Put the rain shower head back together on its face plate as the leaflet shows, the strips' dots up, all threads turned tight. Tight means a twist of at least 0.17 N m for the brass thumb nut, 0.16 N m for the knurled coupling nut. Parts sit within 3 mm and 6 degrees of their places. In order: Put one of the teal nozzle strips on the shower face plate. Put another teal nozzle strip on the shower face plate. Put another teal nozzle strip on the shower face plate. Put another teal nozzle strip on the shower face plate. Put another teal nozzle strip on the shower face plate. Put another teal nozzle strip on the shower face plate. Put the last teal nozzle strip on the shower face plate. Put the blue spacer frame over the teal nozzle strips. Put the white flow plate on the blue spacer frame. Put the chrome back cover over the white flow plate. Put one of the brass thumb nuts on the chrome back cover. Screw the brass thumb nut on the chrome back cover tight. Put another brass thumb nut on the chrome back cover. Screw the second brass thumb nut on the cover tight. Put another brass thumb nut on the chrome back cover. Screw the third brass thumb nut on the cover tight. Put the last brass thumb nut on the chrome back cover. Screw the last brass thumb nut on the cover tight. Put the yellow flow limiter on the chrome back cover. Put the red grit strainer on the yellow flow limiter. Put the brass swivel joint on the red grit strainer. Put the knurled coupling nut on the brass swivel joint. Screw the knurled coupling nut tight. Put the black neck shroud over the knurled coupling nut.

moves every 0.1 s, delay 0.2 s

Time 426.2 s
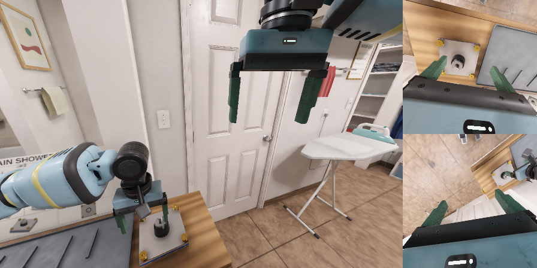C522 R530515309500600500400500504110e588496272 L461594317499600500405500470100e390551288

done
